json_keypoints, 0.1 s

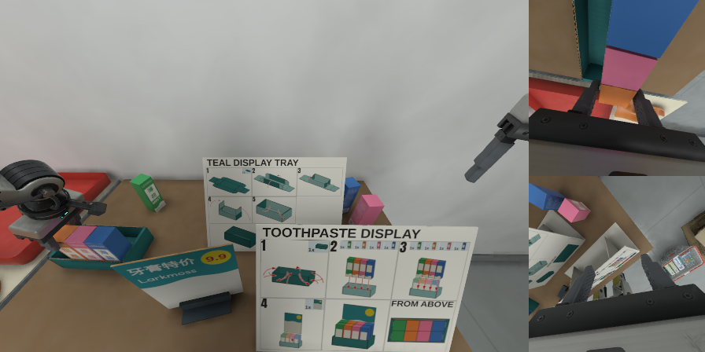R 331 -387 1167, 0 0 -100, -50 -86 0, 75. L 374 513 946, 2 41 -91, -100 4 0, 54. Base. Head 0 40. Camera 125 0 1353, 77 0 -64, 0 -100 0
{"right": {"points": [330.9, -387.3, 1287.1, 354.9, -346.3, 1167.0, 306.9, -428.4, 1167.1]}, "left": {"points": [371.9, 464.0, 1055.3, 337.4, 514.4, 945.6, 411.3, 511.4, 945.9]}, "base": [0.0, 0.0, 0.000], "head": [0.000, 0.699]}

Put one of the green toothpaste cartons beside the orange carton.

{"left": {"points": [371.9, 463.9, 1062.3, 337.4, 514.4, 952.7, 411.3, 511.3, 952.9]}, "base": [-0.1, 0.0, 0.000]}
